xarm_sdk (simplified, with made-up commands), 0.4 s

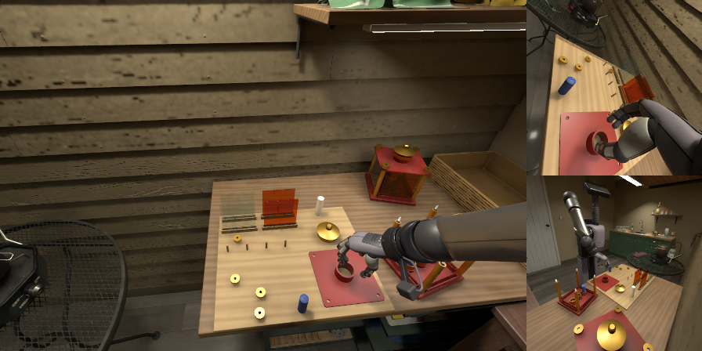R 427 -213 108, 0 1 -100, 71 70 0, 33, tips 13 16 105, 20 62 106, 5 62 105, -8 34 55. Base. Camera 137 -4 594, 79 -2 -61, -2 -100 0
arm.set_servo_cartesian([427.5, -212.8, 107.9, 179.9, -0.4, 134.5])
arm.set_gripper_position(346)
arm.move_thumb(12.6, 16.3, 104.7)
arm.move_index(20.1, 61.7, 105.9)
arm.move_middle(5.0, 61.8, 105.2)
arm.move_ring(-8.3, 34.0, 55.3)
base.move(0.0, 0.0, 0.0)

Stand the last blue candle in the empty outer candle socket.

arm.set_servo_cartesian([408.3, -175.7, 106.9, 179.9, -0.3, 154.7])
arm.set_gripper_position(349)
arm.move_thumb(12.8, 16.0, 104.7)
arm.move_ring(-8.2, 34.0, 55.4)
base.move(-0.1, -0.2, 0.0)
